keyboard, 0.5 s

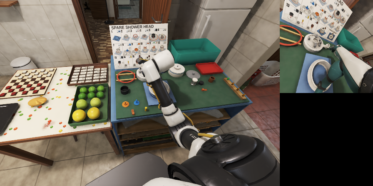R 109 465 502, 0 100 0, 21 0 98, 96, tips 16 -33 111, 21 126 112, 4 125 112, -13 126 109, -29 119 90. Base. Camera 579, 2 76 65, 100 -2 0

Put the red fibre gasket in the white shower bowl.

> a78 f7 w63 i1 thumb -1 1 0
